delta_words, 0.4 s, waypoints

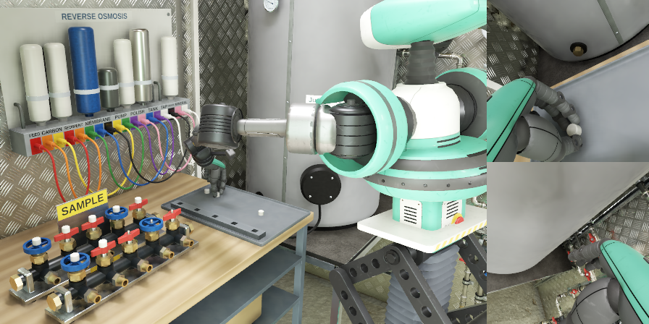R 553 196 1394, 0 100 -1, -13 1 99, 96, tips 15 -12 123, 21 106 124, 4 106 125, -13 107 122, -28 104 102. L -81 577 1384, -1 100 0, -38 0 -92, 11, tips 15 -33 125, 24 -59 126, 6 -59 126, -10 -41 66, -22 -39 60. Base. Camera 597, 0 32 95, 100 -1 0

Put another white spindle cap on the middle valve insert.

R right 0 L left 2 up 21 near 8 close 11t501490496i499504498m500505498r500500497l501500497 B500500500
